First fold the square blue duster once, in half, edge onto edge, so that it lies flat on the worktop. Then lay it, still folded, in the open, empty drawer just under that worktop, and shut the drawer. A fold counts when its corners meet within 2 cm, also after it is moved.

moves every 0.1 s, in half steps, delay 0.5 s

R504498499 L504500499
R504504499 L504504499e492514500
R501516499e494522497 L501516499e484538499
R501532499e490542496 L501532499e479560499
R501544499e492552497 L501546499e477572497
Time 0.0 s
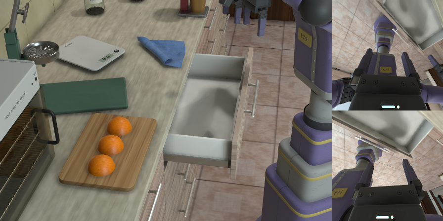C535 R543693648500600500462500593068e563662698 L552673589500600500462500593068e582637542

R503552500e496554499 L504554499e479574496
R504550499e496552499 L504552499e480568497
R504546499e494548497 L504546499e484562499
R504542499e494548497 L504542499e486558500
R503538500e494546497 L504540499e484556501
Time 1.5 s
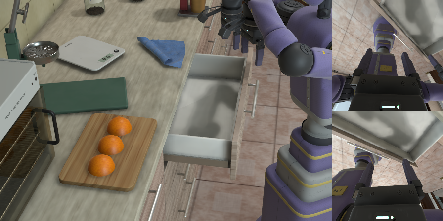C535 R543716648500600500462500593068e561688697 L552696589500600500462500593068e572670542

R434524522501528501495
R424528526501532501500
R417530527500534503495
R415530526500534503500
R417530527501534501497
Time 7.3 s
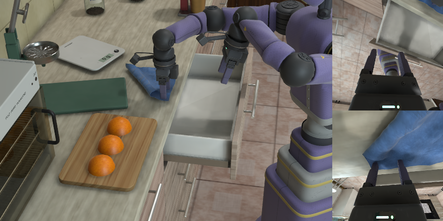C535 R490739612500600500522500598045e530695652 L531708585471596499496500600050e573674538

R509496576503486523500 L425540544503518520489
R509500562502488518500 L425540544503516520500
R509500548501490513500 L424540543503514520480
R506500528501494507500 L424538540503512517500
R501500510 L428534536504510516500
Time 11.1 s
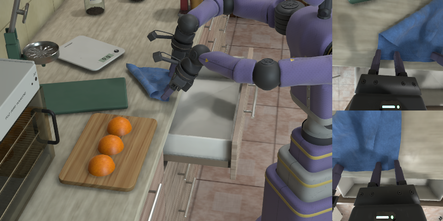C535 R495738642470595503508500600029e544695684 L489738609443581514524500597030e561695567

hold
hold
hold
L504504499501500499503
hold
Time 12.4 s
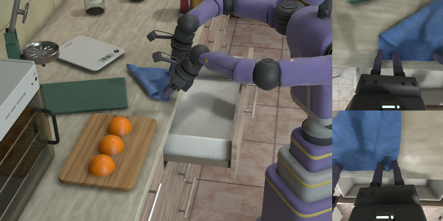C535 R495738642470595503508500600023e544695684 L489738609443581514524500597023e561696567

hold
L503504497500500500503
hold
hold
L504504499501500499497
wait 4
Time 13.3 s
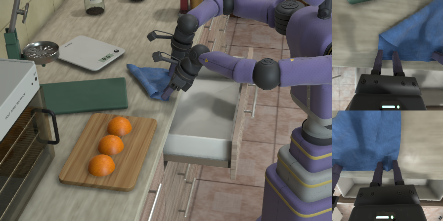C535 R495738642470595503508500600023e544695684 L489738609443581514524500597023e561696567

hold
hold
L504504499500500500503
hold
hold
L503504497500500497497
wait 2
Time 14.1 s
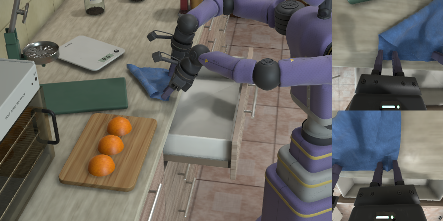C535 R495738642470595503508500600023e544695684 L489738609443581514524500597021e561696567

L504504499500498500500
hold
hold
hold
hold
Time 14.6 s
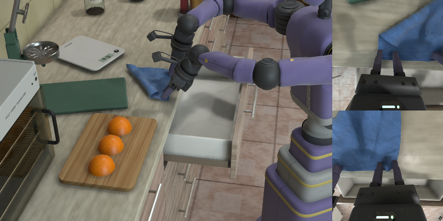C535 R495738642470595503508500600023e544695684 L489738609444581514525500597023e561696568

L504504499500500500503
hold
hold
hold
L504504499501500499497
hold
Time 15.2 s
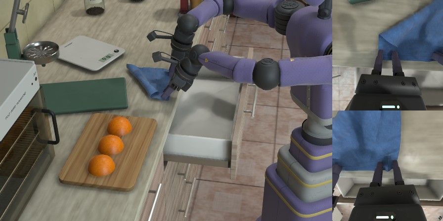C535 R495738642470595503508500600023e544695684 L489738609443581514524500597021e561695568

hold
hold
hold
hold
R503504500500500500490 L504504499499500499492
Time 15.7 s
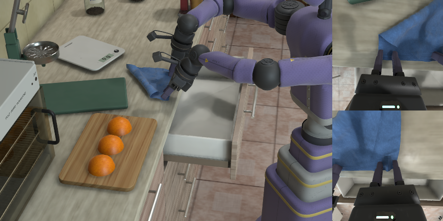C535 R495738642470595503508500600023e544695684 L489738609443581514524500597021e561696567

R503504500500500500490 L506504497
R503504500501500499491 L506504497501500499490
L504504496501500499494
R503504500500500500495 L503504497500500500494
R503504500
R506504503 L506504494
R504502504
R503498503 L504498493
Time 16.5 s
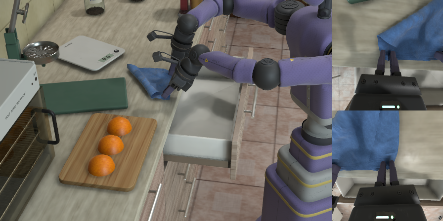C535 R495738642470595503509500600008e544695684 L489738609443581514524500597006e561696567

R503486503 L504486493
R504472504 L504474493
R506464503 L504464493
R506466503 L504464493
R503480503
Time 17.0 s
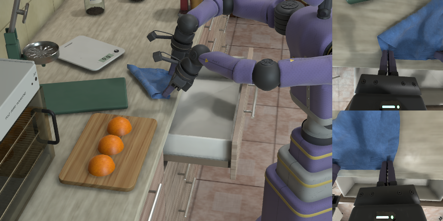C535 R495738641470595502508501600002e544695684 L490738609443581515525500597002e561696567

L504494493
hold
hold
R508486503501502501500 L507484493499498499500
R514470500503504503500 L511470491497500497500
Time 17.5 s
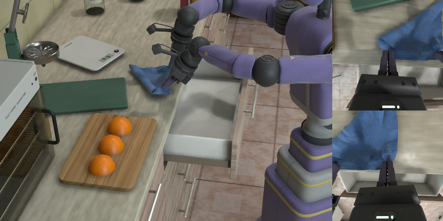C535 R495732641470595502508501600002e544693684 L489731609443581515525499597002e561692566

R518448496503508506500 L516450493497500497500
R523430494503512508500 L520432491497500494500
R527422493504512510500 L523422491497500492500
R531420491503512511500e493470487 L528420491499500493500e500478511
R541426490503510511500 L540426491497500492500
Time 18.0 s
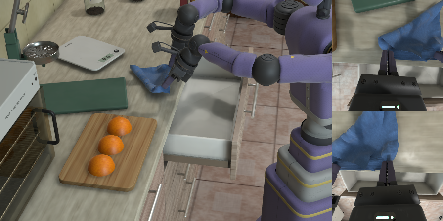C535 R495730641470595502509501600002e544692684 L490729609444582515524499597002e561691566

R551432488504506513500 L549434487496500490500e515446484
R559438486504502516500e503466494 L559440486496500490500e518440476
R565446486503502514500e508456497 L568448483497500489500e514460474
R569466487503502508500e510460499 L572468484497500486500
R569490487501500499500e510468499 L571492485496500484500
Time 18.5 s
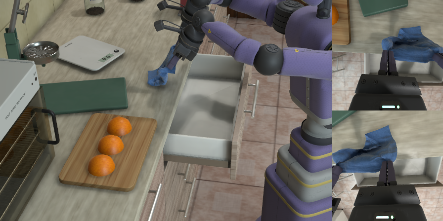C535 R502710639461592507519500598002e543687683 L495710608450585514525499597002e561684566

R559520488500500489500e507484501 L558522487496500484500
R542546491496500482500 L541546490497500486500
R516564499496500479500 L516564496499500493500
R492572503496500479500 L492570500500500503500
R469568506497500483500 L470566504503500511500
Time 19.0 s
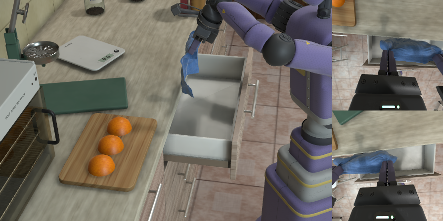C535 R518698635452587510521500598002e545677682 L512698604459591511525500597002e565672559

R453558510499500490500 L455556509504500518500
R442546513499500496500 L441544512504500524500
R432534514 L434532513507500527500
R424522517501500504500 L427520515509500528500e492524528
R422510519501500510500 L422508513506500528500
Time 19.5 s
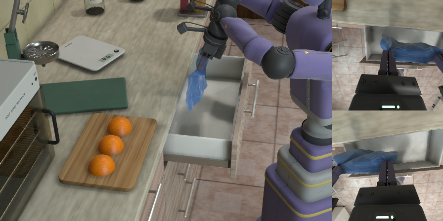C535 R522713634467594507521500598002e546680684 L515713604463593510525500597002e564679553

R425500516503500514500 L425500513507500530500
R429494515504500518500 L431494513507500532500
R436488513506500523500 L438486512507500532500
R445480513506500523500 L446478509509500534500
R456466510504500521500 L458466506509498531500
